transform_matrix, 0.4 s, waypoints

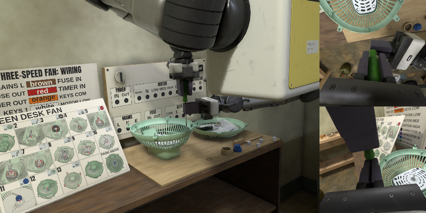R 373 -67 223, 41 91 0, 91 -41 -2, 3. L 375 -61 284, 1 -1 -100, -41 -91 0, 19. Base. Camera -314 591 431, 77 -60 -20, -62 -78 -6
right matrix: 0.015 0.910 0.413 0.373 -0.004 -0.413 0.911 -0.067 1.000 -0.016 -0.002 0.223; gripper: 0.003
left matrix: 0.911 -0.412 0.007 0.375 -0.412 -0.911 -0.005 -0.061 0.009 0.002 -1.000 0.284; gripper: 0.019
base: 0.000 0.000 0.000

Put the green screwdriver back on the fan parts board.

right matrix: 0.000 0.912 0.411 0.371 0.002 -0.411 0.912 -0.066 1.000 0.001 -0.002 0.223; gripper: 0.000
left matrix: 0.911 -0.413 -0.002 0.376 -0.413 -0.911 0.004 -0.061 -0.004 -0.003 -1.000 0.284; gripper: 0.032
